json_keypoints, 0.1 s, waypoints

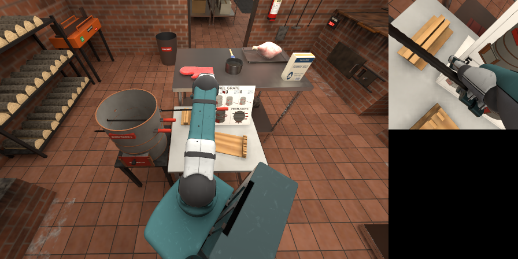R 375 -485 849, -32 51 -80, 42 -68 -60, 0, tips 64 96 79, 23 46 56, 5 45 54. Base. Head -53 53. Camera -14 113 1630, 37 -48 -79, -79 -61 0
{"arm": {"points": [412.5, -546.3, 945.1, 370.3, -478.3, 855.1, 378.8, -491.9, 843.1], "thumb": [64.2, 96.1, 79.0], "index": [23.0, 46.3, 56.1], "middle": [5.0, 45.4, 54.4]}, "base": [0.0, 0.0, 0.000], "head": [-0.918, 0.916]}

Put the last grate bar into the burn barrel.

{"arm": {"points": [427.7, -534.6, 945.2, 386.3, -466.2, 855.1, 394.6, -479.8, 843.1], "thumb": [63.5, 95.6, 79.2], "index": [23.1, 48.1, 55.0], "middle": [5.0, 48.4, 53.1]}, "head": [-0.905, 0.923]}
